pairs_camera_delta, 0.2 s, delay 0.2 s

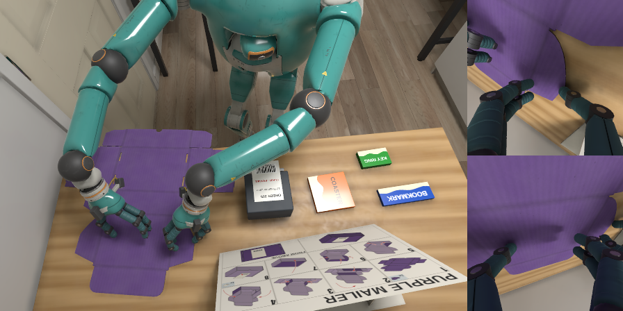R -284 207 766, 31 78 54, 94 -16 -30, 91, tips 0 -55 146, 12 53 147, -12 53 147. L -130 227 747, -27 75 61, 89 -5 45, 39, tips 0 30 146, 12 -25 146, -12 -26 146. Base. Camera 789, -8 -44 -89

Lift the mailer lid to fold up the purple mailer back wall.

R: position x=+0 y=+5 z=+12 rotation rx=+0.7 ry=+1.3 rz=-1.1 grip=+6 thumb thumb_x=+0 thumb_y=-5 thumb_z=+0 index index_x=+0 index_y=+0 index_z=+0 middle middle_x=+0 middle_y=+1 middle_z=+0 | L: position x=-9 y=-5 z=-10 rotation rx=+0.2 ry=-0.6 rz=+0.4 grip=-15 thumb thumb_x=+0 thumb_y=-8 thumb_z=-1 index index_x=+0 index_y=+0 index_z=+0 middle middle_x=+0 middle_y=+0 middle_z=+0 | base forward=+0 left=+0 turn_left=+0.0
